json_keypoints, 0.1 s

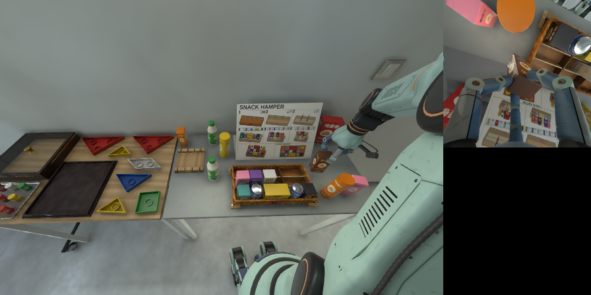R 347 -302 986, 2 0 -100, 28 96 1, 32, tips 0 -18 143, 26 12 145, -24 9 145. Base. Camera 49 199 1490, 62 -9 -78, -14 -99 0
{"arm": {"points": [345.4, -302.3, 1106.3, 340.2, -327.1, 986.1, 354.7, -276.6, 986.6], "thumb": [0.0, -17.9, 143.1], "index": [26.5, 12.0, 145.5], "middle": [-24.1, 9.1, 145.1]}, "base": [0.0, 0.0, 0.000]}

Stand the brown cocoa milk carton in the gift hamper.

{"arm": {"points": [345.2, -254.4, 1112.3, 342.6, -269.9, 991.8, 351.4, -233.1, 992.8], "thumb": [0.0, -15.1, 141.9], "index": [11.4, 6.5, 139.5], "middle": [-8.9, 4.7, 139.2]}, "base": [-0.2, -0.1, 0.000]}
